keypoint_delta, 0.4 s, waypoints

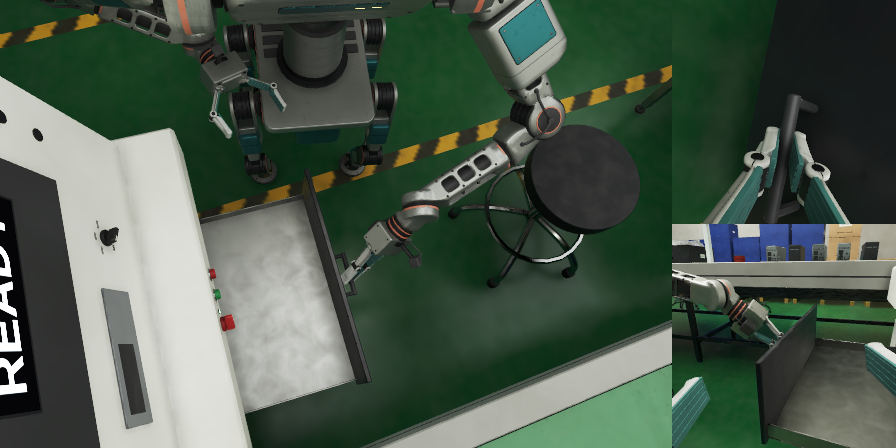R -80 1223 630, 59 9 -81, -78 -20 -59, 144. L 155 1387 294, -56 67 -49, -68 -71 -20, 11. Camera 1906, 8 95 30, 100 -9 0

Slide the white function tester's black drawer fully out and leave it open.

R501500501502500502495498496 L518499504510510501495494497
